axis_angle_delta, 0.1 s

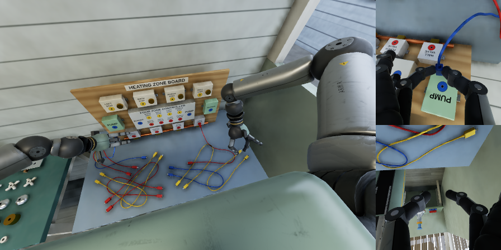R 329 -346 187, -57 -14 -81, 12 -99 8, 25, tips 0 -22 145, 23 102 129, 0 20 146, -23 100 131. L 548 282 186, 54 -24 -81, 15 97 -19, 6, tips 0 14 143, 23 -78 145, 0 -10 145, -23 -78 145. Base. Camera 127 -17 774, 58 -15 -80, -24 -97 0

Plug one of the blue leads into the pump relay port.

right position: 0.0 0.0 0.0; gripper: 2.5; thumb: 0.0 0.0 0.0; index: 0.0 0.0 0.0; middle: 0.0 0.0 0.0; ring: 0.0 0.4 -0.4
left position: 0.6 0.1 0.3; rotation: -0.04 0.09 0.99 0.5; gripper: 0.0; thumb: 0.0 -3.5 -2.4; index: 0.0 0.0 0.0; middle: 0.0 4.9 -4.2; ring: 0.0 0.0 0.0
base: 0.0 0.0 0.0
